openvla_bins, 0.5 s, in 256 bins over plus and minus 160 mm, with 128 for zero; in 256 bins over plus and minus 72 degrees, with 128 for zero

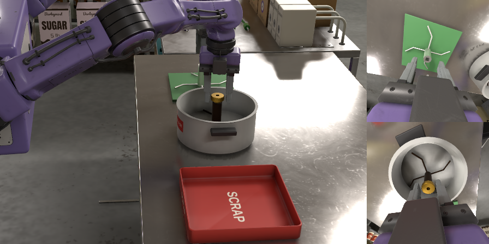R 85 -63 1406, -2 88 48, -100 -5 5, 41. L 57 -201 1669, -2 88 48, 17 47 -86, 54. Base. Camera 1616, 2 -88 -48

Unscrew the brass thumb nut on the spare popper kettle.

128 128 128 126 221 179 112 128 128 128 128 128 128 146 128 128 128
